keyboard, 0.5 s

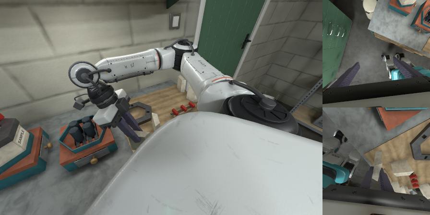R -86 375 271, 41 91 -6, 12 1 99, 25. L -391 95 -228, 0 100 0, 47 0 88, 128. Base. Head -62 41. Camera 1350, 0 66 75, 100 0 0

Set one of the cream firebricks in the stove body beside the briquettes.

R> a67 r37 w15 q21 x9
